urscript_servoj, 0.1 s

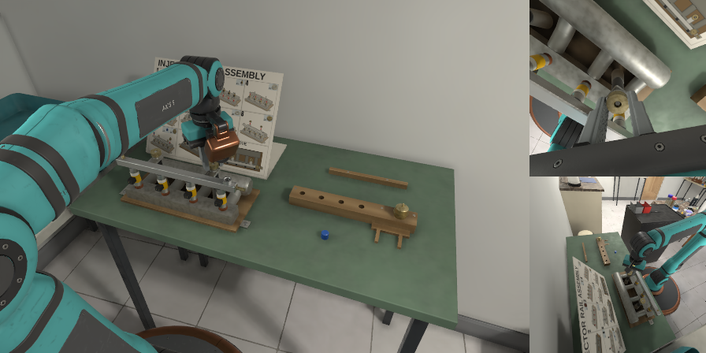R joints -35 -18 119 0 79 134, 398 234 137, 0 0 -100, 99 -16 0, 26. Camera 50 -420 671, 48 62 -62, 78 -63 -3
servoj([-0.6091, -0.3105, 2.0697, -0.0009, 1.3796, 2.3405])
rq_move(194)

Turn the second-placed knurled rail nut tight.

servoj([-0.6100, -0.3099, 2.0673, -0.0012, 1.3826, 2.9085])
rq_move(254)
